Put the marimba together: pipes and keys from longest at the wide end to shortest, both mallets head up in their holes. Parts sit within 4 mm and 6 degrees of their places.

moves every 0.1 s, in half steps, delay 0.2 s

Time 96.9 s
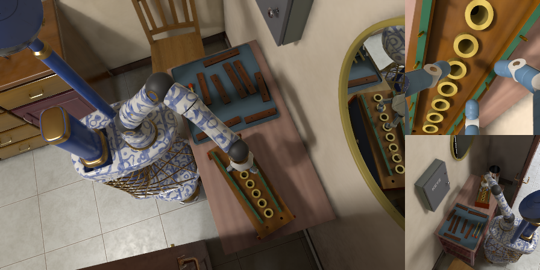C570 R510799323510599502590490543058t500463646i532518647m468518647e446704364

R454508599499468508500
R456512593497464508500
R459518585498462506500e468488524
R462522575498462506500
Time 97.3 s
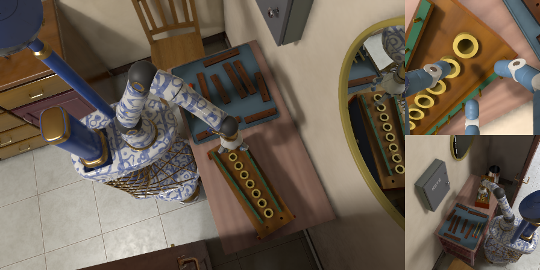C570 R499801347505600501575495566058t500463646i532518647m468518647e432696372

R466532572500470506500
R466544574500482504500
R464562571500492502500
R467578564
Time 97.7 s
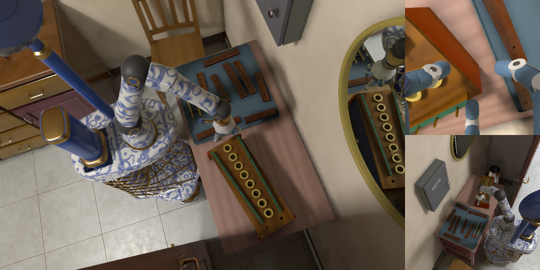C570 R492807361502600500560498580058t500463646i532518647m468518647e428695375

R474588548
R483592533
R491580517
R495558508
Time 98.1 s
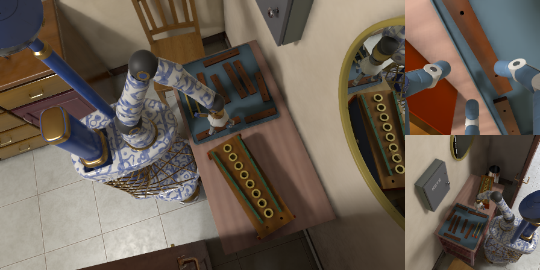C570 R486827375502600500558499582058t500463646i532518647m468518647e436700383

R498532502
R500512500
hold
hold
